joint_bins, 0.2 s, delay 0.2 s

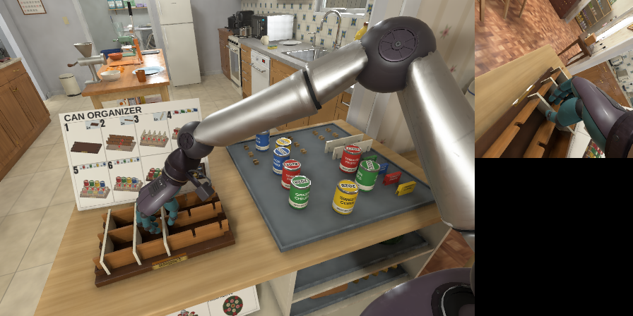R joints -15 47 42 82 -3 33 -63, 451 461 84, 17 2 -99, -20 98 -1, 20, tips 15 29 125, 21 64 126, 4 65 126, -13 65 121, -27 70 109. Torso joints 672. Base. Camera 32 382 528, 79 -22 -57, -30 -95 -5

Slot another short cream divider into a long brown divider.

152 113 128 148 137 118 131 57 128 128 128 128 128 128 128 128 128 128 128 128 128 128 128 128 128 128 128
